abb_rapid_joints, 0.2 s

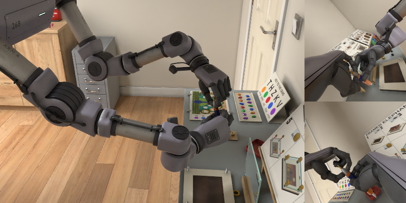R joints 37 -8 43 98 -53 -42, 641 72 192, -1 98 -19, 92 8 39, 8, tips 16 34 124, 21 59 125, 5 57 125, -12 43 56, -28 40 51. L joints 24 -9 92 31 -69 -48, 635 84 213, 34 -24 -91, -60 69 -41, 2, tips 16 -34 109, 22 -59 110, 5 -43 74, -11 -40 66, -27 -37 59. Torso joints 632. Base. Camera 703 -782 712, -27 83 -49, 96 29 -3
T_ROB_R: MoveAbsJ [36.6,-7.7,43.1,97.5,-53.0,-41.9], vmax, fine, tool0;
T_ROB_R: g_MoveTo 8.3;
T_ROB_R: Set_thumb [15.6,34.5,124.0];
T_ROB_R: Set_index [21.5,58.6,124.9];
T_ROB_R: Set_middle [5.0,56.9,124.7];
T_ROB_R: Set_ring [-11.8,42.8,56.0];
T_ROB_R: Set_little [-27.7,40.1,50.9];
T_ROB_L: MoveAbsJ [24.5,-9.1,91.5,31.3,-69.1,-48.1], vmax, fine, tool0;
T_ROB_L: g_MoveTo 2.5;
T_ROB_L: Set_thumb [15.6,-33.6,108.9];
T_ROB_L: Set_index [21.9,-58.7,110.3];
T_ROB_L: Set_middle [5.0,-43.4,74.1];
T_ROB_L: Set_ring [-11.3,-40.1,65.8];
T_ROB_L: Set_little [-27.0,-37.5,59.1];
Set_torso [632.0];
Set_base [0.0,0.0,0.0];

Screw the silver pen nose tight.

T_ROB_R: MoveAbsJ [36.6,-7.7,43.1,97.5,-53.1,-42.0], vmax, fine, tool0;
T_ROB_R: g_MoveTo 0.0;
T_ROB_R: Set_thumb [19.6,69.4,106.0];
T_ROB_R: Set_index [20.4,43.3,118.6];
T_ROB_R: Set_middle [5.0,37.7,113.6];
T_ROB_R: Set_ring [-11.6,42.0,55.6];
T_ROB_R: Set_little [-27.4,39.7,51.2];
T_ROB_L: MoveAbsJ [31.6,-5.0,83.5,43.5,-80.9,-70.6], vmax, fine, tool0;
T_ROB_L: g_MoveTo 0.0;
T_ROB_L: Set_thumb [15.7,-36.6,106.9];
T_ROB_L: Set_index [21.9,-54.7,107.3];
T_ROB_L: Set_middle [5.0,-43.4,73.1];
T_ROB_L: Set_ring [-11.3,-40.1,64.8];
T_ROB_L: Set_little [-27.0,-37.5,58.1];
Set_base [-0.1,0.0,0.0];
